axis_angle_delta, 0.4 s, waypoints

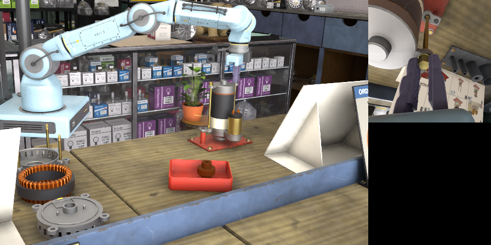R 757 -56 223, 0 0 -100, 34 94 0, 12. Base. Camera 615 -1600 527, -2 96 -29, 100 3 3

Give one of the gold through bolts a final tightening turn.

position: 0.1 0.1 0.0; rotation: -0.01 0.00 -1.00 4.5; gripper: 0.0
base: 0.0 0.0 0.0
